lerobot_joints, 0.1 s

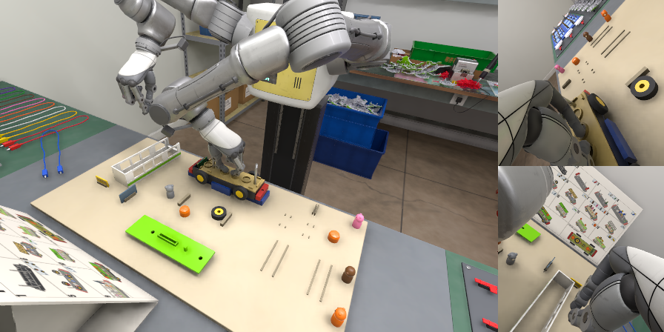R joints 109 90 -103 136 -112 61 -104, 472 -264 184, 0 0 -100, 100 0 0, 0, tips 17 40 134, 20 53 135, 7 47 73, -11 45 65. L joints 104 16 -108 86 -68 98 -12, 451 3 62, -19 6 -98, 0 -100 -7, 0, tips 18 -39 123, 19 -62 124, 7 -47 70, -11 -41 63. Torso joints 650. Base. Camera 943 293 505, -73 -35 -59, -47 88 6
{"right_j1.pos": 108.6, "right_j2.pos": 89.8, "right_j3.pos": -102.6, "right_j4.pos": 135.6, "right_j5.pos": -111.7, "right_j6.pos": 60.8, "right_j7.pos": -104.0, "right_grip.pos": 0, "right_thumb_x.pos": 16.8, "right_thumb_y.pos": 39.8, "right_thumb_z.pos": 133.5, "right_index_x.pos": 20.0, "right_index_y.pos": 52.6, "right_index_z.pos": 134.8, "right_middle_x.pos": 7.0, "right_middle_y.pos": 46.9, "right_middle_z.pos": 73.2, "right_ring_x.pos": -10.8, "right_ring_y.pos": 44.8, "right_ring_z.pos": 64.9, "left_j1.pos": 104.2, "left_j2.pos": 15.6, "left_j3.pos": -108.2, "left_j4.pos": 86.0, "left_j5.pos": -68.1, "left_j6.pos": 97.8, "left_j7.pos": -12.1, "left_grip.pos": 0, "left_thumb_x.pos": 17.7, "left_thumb_y.pos": -38.9, "left_thumb_z.pos": 122.6, "left_index_x.pos": 18.7, "left_index_y.pos": -62.1, "left_index_z.pos": 124.1, "left_middle_x.pos": 7.2, "left_middle_y.pos": -47.4, "left_middle_z.pos": 70.1, "left_ring_x.pos": -10.7, "left_ring_y.pos": -40.7, "left_ring_z.pos": 63.5, "t1.pos": 650.4, "forward.pos": 0.0, "left.pos": 0.0, "turn_left.pos": 0.0}

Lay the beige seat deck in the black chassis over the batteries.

{"right_j1.pos": 108.6, "right_j2.pos": 89.8, "right_j3.pos": -102.6, "right_j4.pos": 135.6, "right_j5.pos": -111.6, "right_j6.pos": 60.8, "right_j7.pos": -104.1, "right_grip.pos": 0, "right_thumb_x.pos": 17.8, "right_thumb_y.pos": 42.8, "right_thumb_z.pos": 132.6, "right_index_x.pos": 19.6, "right_index_y.pos": 55.3, "right_index_z.pos": 134.7, "right_middle_x.pos": 7.0, "right_middle_y.pos": 46.9, "right_middle_z.pos": 73.1, "right_ring_x.pos": -10.8, "right_ring_y.pos": 44.2, "right_ring_z.pos": 64.6, "left_j1.pos": 104.1, "left_j2.pos": 15.7, "left_j3.pos": -108.2, "left_j4.pos": 85.9, "left_j5.pos": -68.2, "left_j6.pos": 97.7, "left_j7.pos": -12.1, "left_grip.pos": 1, "left_thumb_x.pos": 17.7, "left_thumb_y.pos": -37.7, "left_thumb_z.pos": 122.5, "left_index_x.pos": 18.8, "left_index_y.pos": -63.1, "left_index_z.pos": 124.1, "left_middle_x.pos": 7.2, "left_middle_y.pos": -47.4, "left_middle_z.pos": 70.6, "left_ring_x.pos": -10.7, "left_ring_y.pos": -41.3, "left_ring_z.pos": 64.0, "t1.pos": 650.2, "forward.pos": 0.1, "left.pos": 0.0, "turn_left.pos": 0.0}
